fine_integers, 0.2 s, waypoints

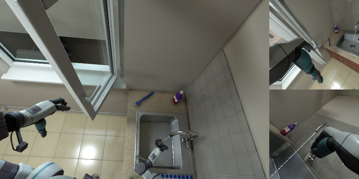R 635 -392 281, 70 -51 -50, 56 -4 83, 0, tips 21 50 153, 30 64 154, 6 62 153. L 366 198 878, 0 0 -100, -100 0 0, 119, tips 21 14 152, 30 -130 154, 6 -130 154. Camera 343 -168 1541, 45 17 -88, 47 -88 7
63481,-39206,28083,17246,12339,3905,0,2119,5008,15260,2958,6385,15427,623,6232,15340,36567,19755,87820,22207,-22214,26,11900,2135,1351,15194,2995,-12957,15361,579,-13008,15449

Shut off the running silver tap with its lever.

66725,-46978,31033,16706,11246,3549,0,2119,5208,15260,2958,6185,15427,623,6332,15440,36652,19757,87791,22210,-22216,12,11900,2135,1351,15194,2995,-12957,15361,579,-13008,15449
